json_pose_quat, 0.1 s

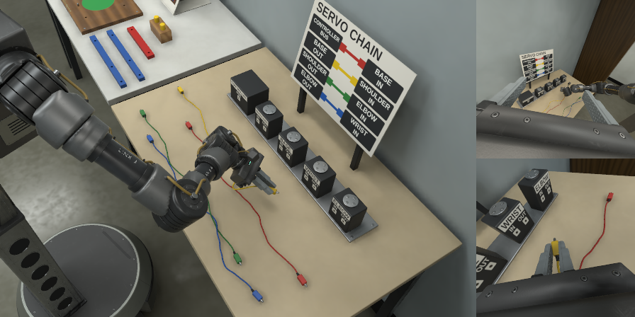R 486 -555 82, 26 -72 -64, -94 -34 0, 13. L 401 38 653, 41 -87 -29, -91 -41 -5, 110. Camera -145 -1010 1199, 46 42 -78, 68 -73 0
{"right": {"position": [0.486, -0.555, 0.082], "rotation": [0.245, 0.740, -0.521, 0.347], "gripper": 0.013}, "left": {"position": [0.401, 0.038, 0.653], "rotation": [0.305, 0.666, -0.449, 0.512], "gripper": 0.110}}

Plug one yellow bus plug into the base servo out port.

{"right": {"position": [0.502, -0.531, 0.086], "rotation": [0.211, 0.787, -0.452, 0.364], "gripper": 0.000}}
